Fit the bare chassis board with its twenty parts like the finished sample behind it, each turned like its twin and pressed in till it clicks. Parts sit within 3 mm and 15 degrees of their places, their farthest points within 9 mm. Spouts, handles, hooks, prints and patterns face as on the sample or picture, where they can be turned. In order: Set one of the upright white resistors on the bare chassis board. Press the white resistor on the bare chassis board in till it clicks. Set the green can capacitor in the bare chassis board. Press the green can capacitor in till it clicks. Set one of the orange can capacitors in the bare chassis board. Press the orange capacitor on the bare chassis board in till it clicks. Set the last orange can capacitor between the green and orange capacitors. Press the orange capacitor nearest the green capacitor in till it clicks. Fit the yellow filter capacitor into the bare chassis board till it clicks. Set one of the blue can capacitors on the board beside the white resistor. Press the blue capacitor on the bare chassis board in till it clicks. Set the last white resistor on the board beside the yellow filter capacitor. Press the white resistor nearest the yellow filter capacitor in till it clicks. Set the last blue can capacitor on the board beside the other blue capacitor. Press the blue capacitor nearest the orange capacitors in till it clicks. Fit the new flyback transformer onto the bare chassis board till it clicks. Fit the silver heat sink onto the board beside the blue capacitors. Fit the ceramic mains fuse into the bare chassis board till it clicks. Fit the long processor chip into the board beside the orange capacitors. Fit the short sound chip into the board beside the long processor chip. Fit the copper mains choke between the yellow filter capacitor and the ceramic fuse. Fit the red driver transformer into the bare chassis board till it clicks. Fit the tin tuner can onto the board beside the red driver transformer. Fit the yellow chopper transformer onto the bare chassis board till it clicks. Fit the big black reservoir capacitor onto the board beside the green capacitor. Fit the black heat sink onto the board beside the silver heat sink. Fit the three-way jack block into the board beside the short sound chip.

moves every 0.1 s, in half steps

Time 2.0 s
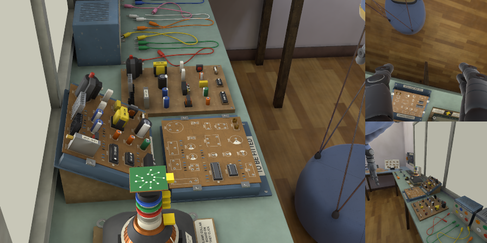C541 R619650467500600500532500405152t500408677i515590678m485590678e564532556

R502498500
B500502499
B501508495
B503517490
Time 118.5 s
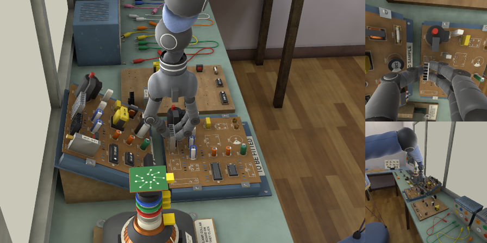C541 R498688461500600500599500512007t500484676i515515678m485515678e551564549

R502506498
R502504498
R500502498
hold
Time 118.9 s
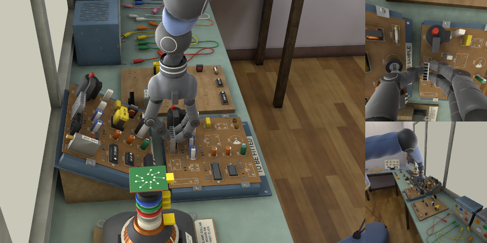C541 R498689461500600500599500512007t500484676i515515678m485515678e551565549

R502498498
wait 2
Rt500514494i500488495m500488495
R500498498t500522489i500482492m500482492
R500504498t500526486i500478490m500478490
R500510498
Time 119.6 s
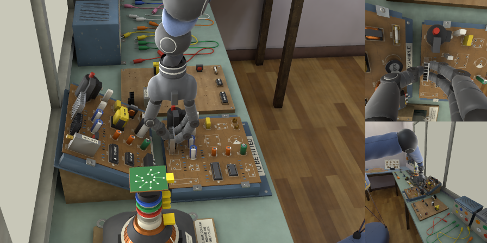C541 R498690461500600500599500512006t500485676i515514678m485514678e551566548

R500512498
R500516498
R500520498
R502524498
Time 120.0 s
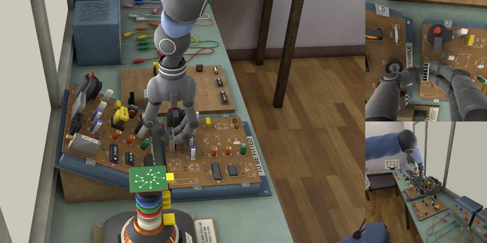C541 R497691461500600500599500512006t500485675i515514677m485514677e551567548

R502526498
R502526498
R502526498
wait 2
R502514498t500513494i500489496m500489496
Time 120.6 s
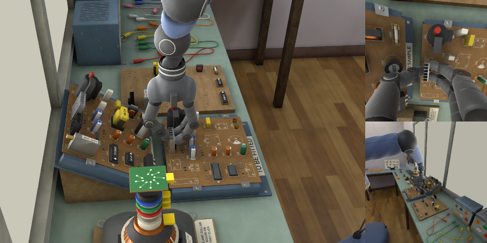C541 R497691461500600500599500512006t500486675i515514677m485514677e550567548

R502504498t500499500i500499500m500499500
R502502498t500499500i500501500m500501500
R502502498t500498500i500502500m500502500
Rt500498500i500502500m500502500
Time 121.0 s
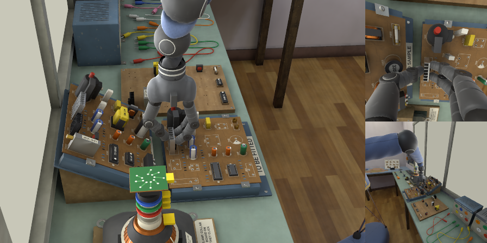C541 R497691461500600500599500512010t500484675i515517677m485517677e551567548

R502500498
R502494498t500497500
R502488500
R502480500
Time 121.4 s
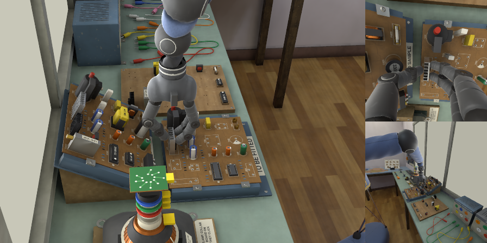C541 R497690461500600500599500512013t500482675i515518677m485518677e551566548

R502474498t500499501i500501500m500501500
R502468498t500498501i500502500m500502500
R502466498t500498501
R502464498t500498501e504480496
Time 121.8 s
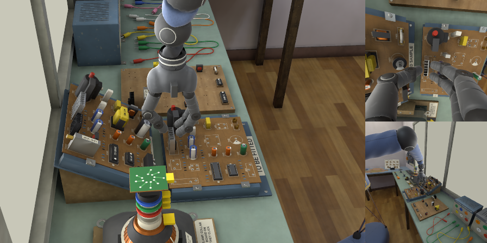C541 R497684461500600500599500512017t500480676i515519677m485519677e552563549

R502462498i500501501e506476496
R502458496m500501501
R502458498
R500454498e512460491
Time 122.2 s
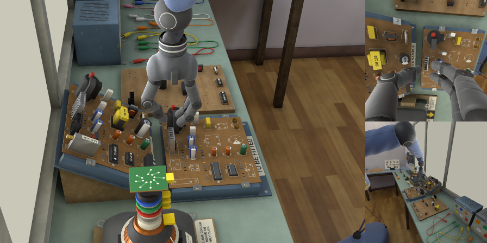C541 R497675461500600500599500512019t500479676i515521678m485521678e554557549

R500454498e515446483
R504470496e509466487
Re502494496
R500500500
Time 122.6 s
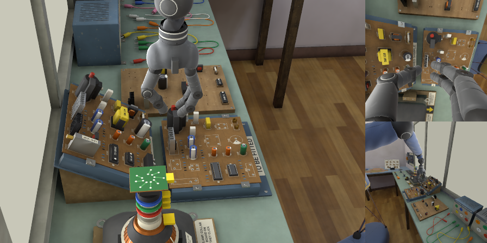C541 R498669461500600500599500512019t500479676i515521678m485521678e556548547

hold
hold
hold
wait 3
Rt500496502i500503501m500503501
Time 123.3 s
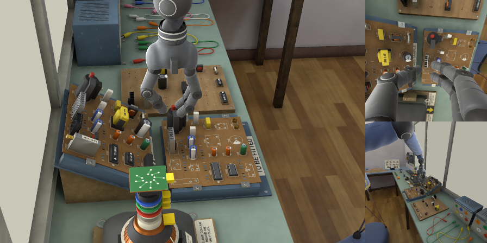C541 R497669461500600500599500512019t500479676i515521678m485521678e556549547

Rt500479506i500520505m500520505
R504498496t500454506i500545505m500539505
Rt500445501i500553501m500557500
R502498498t500452494i500548495m500550495
